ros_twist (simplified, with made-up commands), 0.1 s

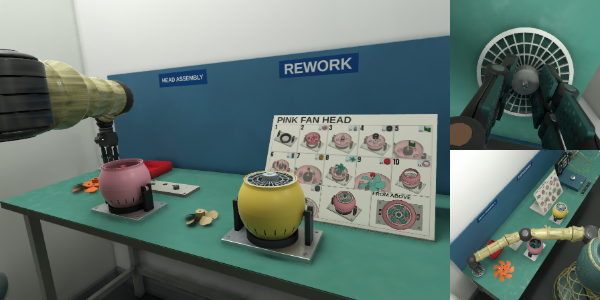R 1040 -167 41, 0 0 -100, 65 76 0, 28. Base. Camera -431 -468 366, 96 -18 -21, -19 -98 -7

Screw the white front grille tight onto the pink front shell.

twist: {linear: {x: -0.149, y: -0.038, z: 0.150}, angular: {x: -0.02, y: -0.03, z: 0.14}}
gripper: {position: 0.016}
cmd_vel: {linear: {x: 0.000, y: 0.000}, angular: {z: 0.00}}
